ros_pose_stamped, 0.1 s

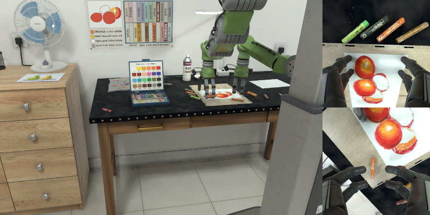R 482 -127 46, 3 0 -100, 74 -67 2, 38, tips 18 -28 132, 18 26 131, -18 26 132, -18 -27 132. L 614 -8 17, 0 0 -100, 99 -17 0, 112, tips 19 64 146, 18 -64 147, -18 -64 147, -18 64 147. Base. Camera -597 686 506, 87 -31 -39, -33 -94 0
right_pose: {position: {x: 0.4816, y: -0.1265, z: 0.0458}, orientation: {x: 0.914, y: 0.407, z: 0.013, w: 0.004}}
right_gripper: {position: 0.0378}
right_thumb: {thumb_x: 0.0184, thumb_y: -0.0276, thumb_z: 0.1318}
right_index: {index_x: 0.0184, index_y: 0.0263, index_z: 0.1314}
right_middle: {middle_x: -0.0184, middle_y: 0.0264, middle_z: 0.1315}
right_ring: {ring_x: -0.0184, ring_y: -0.0267, ring_z: 0.1317}
left_pose: {position: {x: 0.6141, y: -0.0083, z: 0.0167}, orientation: {x: 0.765, y: 0.644, z: 0.000, w: 0.001}}
left_gripper: {position: 0.1125}
left_thumb: {thumb_x: 0.0187, thumb_y: 0.0643, thumb_z: 0.1461}
left_index: {index_x: 0.0184, index_y: -0.0641, index_z: 0.1467}
left_middle: {middle_x: -0.0184, middle_y: -0.0636, middle_z: 0.1465}
left_ring: {ring_x: -0.0184, ring_y: 0.0637, ring_z: 0.1468}
base: {forward: 0.0000, left: 0.0000, turn_left: 0.000}

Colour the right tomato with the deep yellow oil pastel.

right_pose: {position: {x: 0.4886, y: -0.1575, z: 0.0622}, orientation: {x: 0.867, y: 0.495, z: 0.049, w: 0.012}}
right_gripper: {position: 0.0596}
right_thumb: {thumb_x: 0.0184, thumb_y: -0.0369, thumb_z: 0.1379}
right_index: {index_x: 0.0184, index_y: 0.0389, index_z: 0.1391}
right_middle: {middle_x: -0.0184, middle_y: 0.0380, middle_z: 0.1392}
right_ring: {ring_x: -0.0184, ring_y: -0.0383, ring_z: 0.1393}
left_pose: {position: {x: 0.6116, y: -0.0072, z: 0.0089}, orientation: {x: 0.764, y: 0.645, z: 0.001, w: 0.000}}
left_gripper: {position: 0.1123}
left_thumb: {thumb_x: 0.0187, thumb_y: 0.0642, thumb_z: 0.1461}
left_index: {index_x: 0.0184, index_y: -0.0638, index_z: 0.1470}
left_middle: {middle_x: -0.0184, middle_y: -0.0627, middle_z: 0.1468}
left_ring: {ring_x: -0.0184, ring_y: 0.0645, ring_z: 0.1469}
base: {forward: 0.0000, left: -0.0001, turn_left: 0.000}
